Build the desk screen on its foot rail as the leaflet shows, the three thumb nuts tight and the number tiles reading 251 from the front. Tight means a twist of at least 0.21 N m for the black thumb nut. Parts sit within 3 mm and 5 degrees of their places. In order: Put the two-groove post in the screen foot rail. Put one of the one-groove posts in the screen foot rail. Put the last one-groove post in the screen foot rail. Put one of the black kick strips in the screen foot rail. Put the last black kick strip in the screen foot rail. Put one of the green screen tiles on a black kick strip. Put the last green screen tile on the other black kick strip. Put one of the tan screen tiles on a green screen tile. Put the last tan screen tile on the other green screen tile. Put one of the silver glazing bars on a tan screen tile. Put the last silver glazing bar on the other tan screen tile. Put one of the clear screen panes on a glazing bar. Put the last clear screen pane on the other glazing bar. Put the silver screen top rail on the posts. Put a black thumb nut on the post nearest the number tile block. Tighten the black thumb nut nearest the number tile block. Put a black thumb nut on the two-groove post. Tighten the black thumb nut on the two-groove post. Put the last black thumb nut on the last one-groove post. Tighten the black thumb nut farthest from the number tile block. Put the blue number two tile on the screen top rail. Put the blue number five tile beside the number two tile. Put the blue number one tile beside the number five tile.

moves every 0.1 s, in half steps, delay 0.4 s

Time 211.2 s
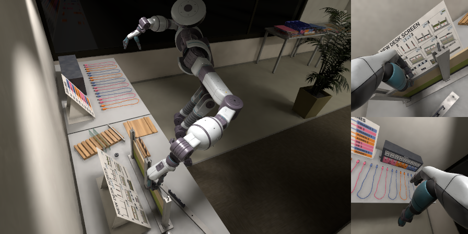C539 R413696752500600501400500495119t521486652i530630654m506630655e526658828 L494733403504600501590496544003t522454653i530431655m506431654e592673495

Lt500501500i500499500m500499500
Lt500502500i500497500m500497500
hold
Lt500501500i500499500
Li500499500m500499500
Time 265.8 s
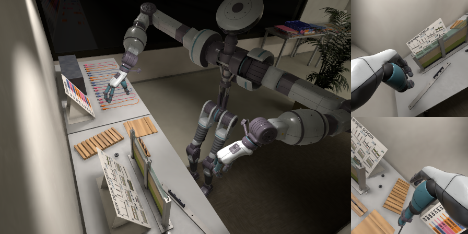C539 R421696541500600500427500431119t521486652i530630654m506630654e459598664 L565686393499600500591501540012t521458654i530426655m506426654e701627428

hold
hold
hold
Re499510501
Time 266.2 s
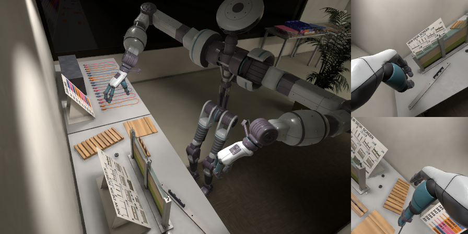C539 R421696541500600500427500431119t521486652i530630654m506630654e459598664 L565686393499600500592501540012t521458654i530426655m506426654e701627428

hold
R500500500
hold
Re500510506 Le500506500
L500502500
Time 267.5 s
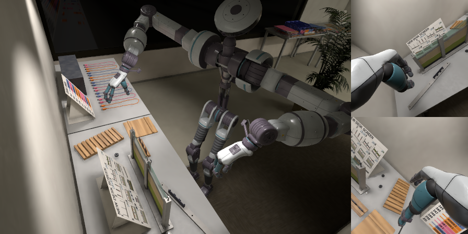C539 R421696540500600500427500431119t521486652i530630654m506630654e459603666 L565686393499600500592501540012t521458654i530426655m506426654e701630428

L500502500
Re500522508 Le500514500
Re500524506
Re499532507 Le499520499
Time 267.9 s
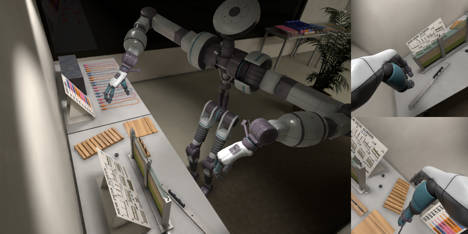C539 R421696540499600500427500431119t521486652i530630654m506630654e459607668 L565686393499600500592501540012t521458654i530426655m506426654e701633428

Re502528510
R500500500e500524506 Le500516500
Re500526506
Re500528506 Le499518499
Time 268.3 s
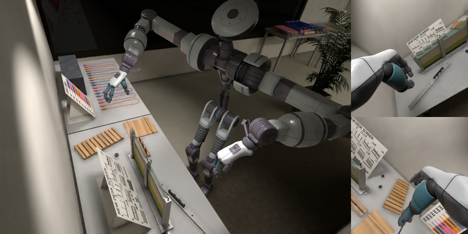C539 R421697541500600501427500431119t521486652i530630654m506630654e459613669 L565687393499600500592501540012t521458654i530426655m506426654e701635428

Re502530510
Re500530506 Le499518499
Re500532506
Re499532504 Le499518499
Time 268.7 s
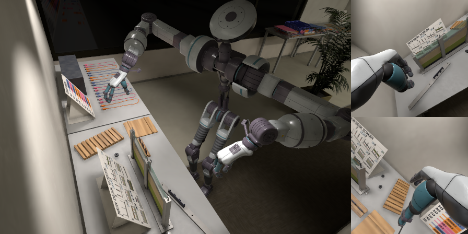C539 R421696541500600500427500432119t521486652i530630654m506630654e459618671 L565686393499600500592501540012t521458654i530426655m506426654e701638427

R500500500e500534506
Re499534504 Le499520499
Re499536504 Le499516499
Re500538503 Le499516499
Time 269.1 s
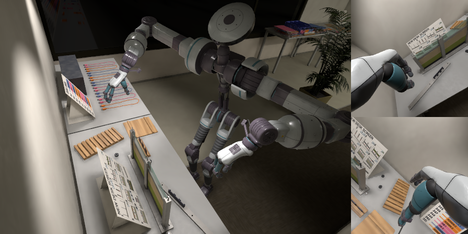C539 R421696541500600500427500432119t521486652i530630654m506630654e459625672 L565686393499600500592501540012t521458654i530426655m506426654e701642427

Re499538501 Le499516499
Re499542501 Le499518499
Re499540501 Le498518496
R499500499e497534500 Le499516499
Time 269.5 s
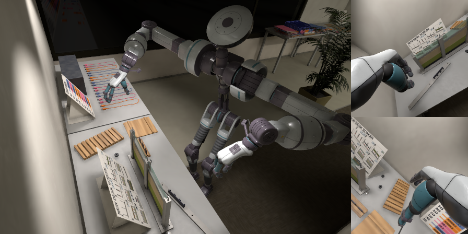C539 R421696541500600500427500431119t521486652i530630654m506630654e459632673 L565686393498600500592501540012t521458654i530426655m506426654e701645427

Re499528499 Le498516496
R501500499e499514499 L500500500e498514496
Re500496500 Le498516496
Re501482499 Le499514499
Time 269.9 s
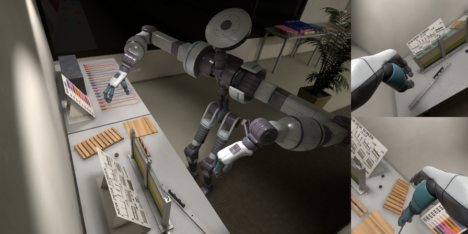C539 R421696541500600500427500431119t521486652i530630654m506630654e459641673 L565686393498600500592501540012t521458654i530426655m506426654e700649426

Re503482500 Le499514499
Re503486500 Le497514497
Re501490499 Le498516496
R499500499e501492499 Le497514497
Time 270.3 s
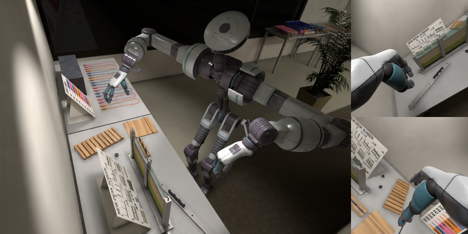C539 R421696541500600500427500432119t521486652i530630654m506630654e459641673 L565686393499600500592501540012t521458654i530426655m506426654e700652426

Re501494499 Le498512496
Re503496500 Le499512499
Re503498500 Le497512497
Re503498500 L500500500e497512497
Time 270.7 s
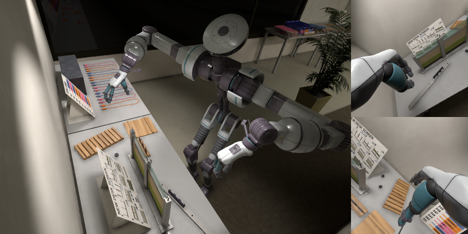C539 R421696541500600500427500432119t521486652i530630654m506630654e459639673 L565686393499600501592501540012t521458654i530426655m506426654e699655425

Le497510494
hold
Re501500499 Le499510499
hold
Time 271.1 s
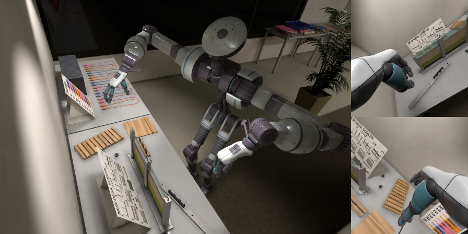C539 R421696541500600500427500432119t521486652i530630654m506630654e459638673 L565686393499600500592501540012t521458654i530426655m506426654e699657425

Re501502499 Le497512497
hold
R501502499e501502499 Le497512497
Re501502499
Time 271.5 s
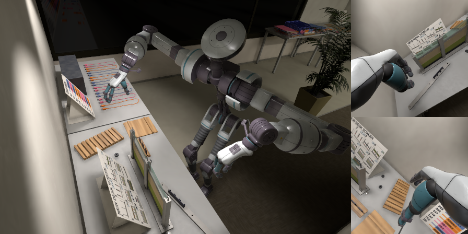C539 R421696541500600500427500432119t521486652i530630654m506630654e460638672 L565686393499600500592501540012t521458654i530426655m506426654e698659425

hold
hold
Re503500500 Le499506499
hold
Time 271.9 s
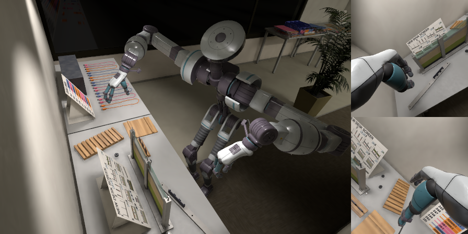C539 R421696541500600500427500432119t521486652i530630654m506630654e460638672 L565686393499600500592501540012t521458654i530426655m506426654e698661424

hold
hold
hold
Le500506500
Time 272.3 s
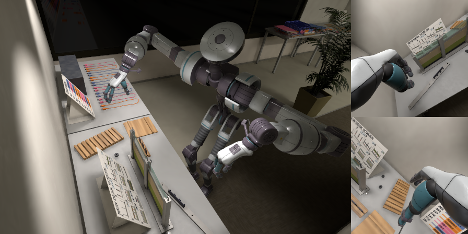C539 R421696541500600500427500432119t521486652i530630654m506630654e460638672 L565686393499600500592501540012t521458654i530426655m506426654e698662424

L500502500
hold
hold
hold
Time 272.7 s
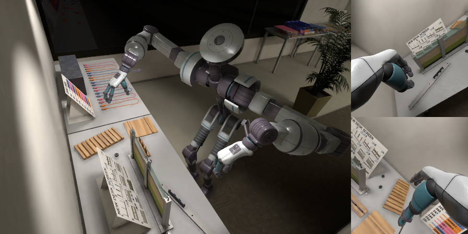C539 R421696541500600500427500432119t521486652i530630654m506630654e461638672 L565686393499600500592501540012t521458654i530426655m506426654e698662424

hold
hold
B499500501
B495503510
B488508524
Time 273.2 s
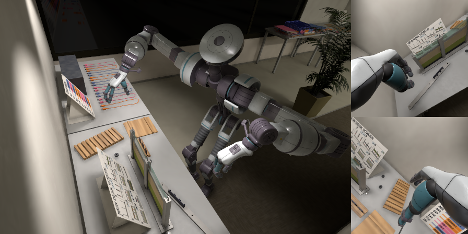C539 R421696541500600500427500432119t521486652i530630654m506630654e461638672 L565686393499600500592501540012t521458654i530426655m506426654e698663424

B479513542
B470518557
B464521568
B461523573
B461523575
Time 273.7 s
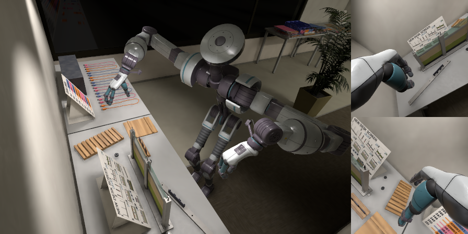C539 R426697531500600500431500428119t521486652i530630654m506630654e459638665 L579687393499600500589500545012t521458654i530426655m506426654e710663431

B463522572
B467519564
B473516552
B481512538
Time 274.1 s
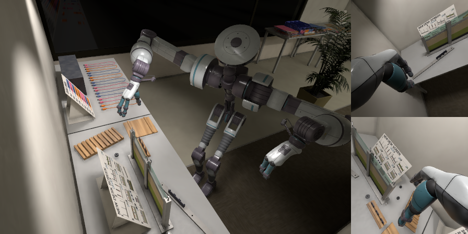C539 R454696504500600501447500416119t521486652i530630654m506630654e458638641 L631687398498600500578501562012t521458654i530426655m506426654e751663461

B490507521
hold
R491506495
hold
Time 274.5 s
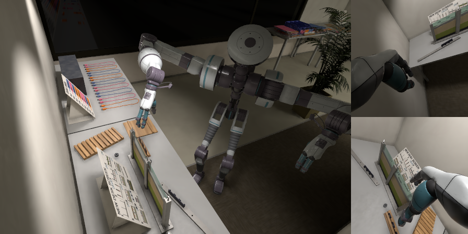C539 R478696487499600500460500408119t521486652i530630654m506630654e461638623 L669686409498600500568502573012t521458654i530426655m506426654e778663490

hold
hold
hold
hold
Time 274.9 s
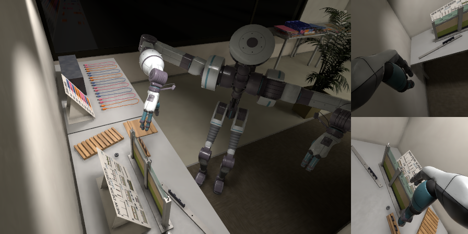C539 R478697485500600500461500408119t521486652i530630654m506630654e461638621 L670687410499600500567501574012t521458654i530426655m506426654e779663492

hold
hold
L500500500
Lt500501500i500499500
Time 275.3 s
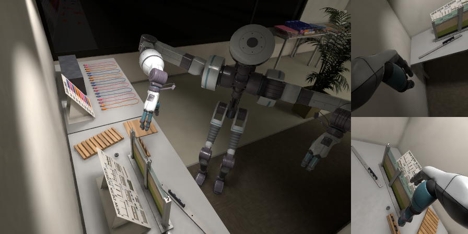C539 R480696485499600500461500408119t521486652i530630654m506630654e461638621 L671686410498600500567501574012t521458654i530426655m506426654e779663492

Lt500508501i499490502m501504496
Lt500525503i497472504m501517480
Lt500542501i495457501m502522458
Lt500545497i493459496m503513455
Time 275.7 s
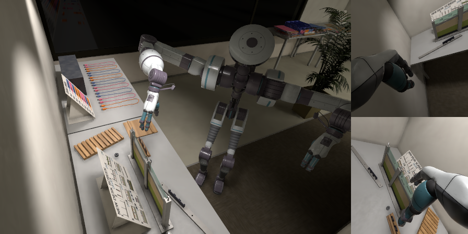C539 R479696485500600500461500408119t521486652i530630654m506630654e461638621 L671686410499600500567501574012t521458654i530426655m506426654e779663492

Lt500532495i494474494m501502466
Lm500499483
Lm500501493
Lm500500495
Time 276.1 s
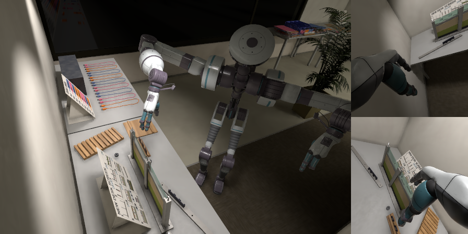C539 R479696485500600500461500408119t521486652i530630654m506630654e461638621 L671686410499600500567501574063t521498655i525382657m508448612e779663492

Li500496499m500499497
hold
Rm500499500
Ri497500500m500482500
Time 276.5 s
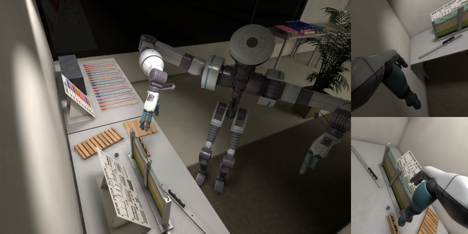C539 R479696485500600500461500408119t521486652i530630654m506630654e461638621 L671686410498600500567501574083t521514652i521374654m508447595e779663492

Ri494500500m501443481
Ri493500499m502434457
Ri495500499m502451443
Rm502480459
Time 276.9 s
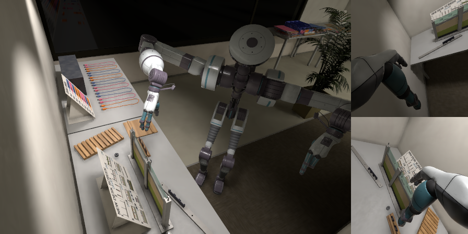C539 R479696485500600500461500408119t521486652i529630654m506625655e461638621 L671686410499600500567501574086t521514652i521371653m508446593e779663492

hold
hold
hold
hold
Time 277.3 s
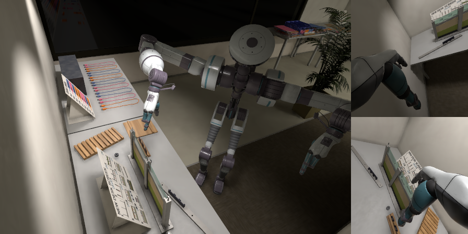C539 R479696485500600500461500408086t521486652i522629653m508556598e461638621 L671686410499600500567501574086t521514652i521370653m508446593e779663492

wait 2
R506504489500502500500t500502501i499491502 L491508493t500492502i500502501
R509508479500506500500t500505501i500487502 L481518486t500489502i500505502
R512512471500508500500t500508501i500486501 L477526481t500487501i500508502
R511510469500508500500t500510501i500489500e502438462 L476526480t500488500i500510501
R516508472500508500500t500511501i500490500e508418458 L479524481t500490500i500510500
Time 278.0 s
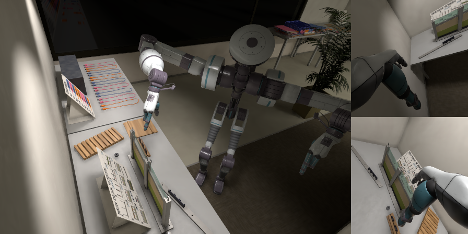C539 R479696485500600500461500408085t521486652i522629653m508554593e461639620 L671686410498600500567501574086t521514652i521371653m508446593e779663492

R516506472498508501500i500490497e511420454 L480522483t500490500i500510500
R519510464498510501500i501489492e512418441 L474528479498502501500t501491499i500509500
R523516451499512498500t500502498i502490487 L462540471t501490493i500510499
R529522440499514498500t500505499i503491484 L451548462t502489485i500510493
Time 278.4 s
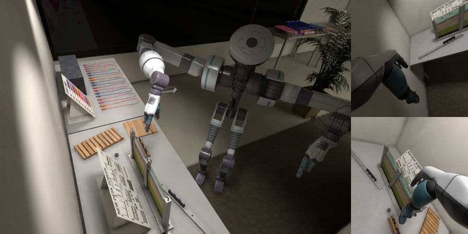C539 R482698479500600501457500410067t522495653i522611654m508554593e460630612 L666691406499600500567501574064t521498653i522382655m508446593e777661487

R533524428499516498500t500509500i501497492 L444556454t502490483i501510488
R540528418498520501500t500509498i501497495 L437566448501502502500t501496490i502509484
R546528409498524501500t500510492i500498498 L431572444t501496494i502506490
R549532406497524499500t502511484 L428576441t500497497i501504493e444488424
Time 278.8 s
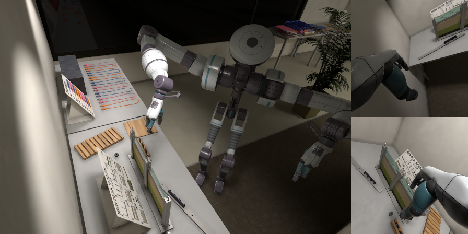C539 R486701472500600501450500413051t522503654i523596643m508554593e463613597 L660697402499600500568501574044t522484649i522395654m508446593e773659480

R548536406497522499500t502511482 L425576440498502501500i499499503
R542546413497522499500t500508495i500497500m500500499e532498359 L425574440t500496498i500501503m500500498
R532564430498518501500t499507503i501490497m500500497e502548386 L424576443t500500499i501502498m501500500
R517586458498512501500t500499498i500501500m500501500e475588424 L426576442496502502500t500501502i500502498m500500499
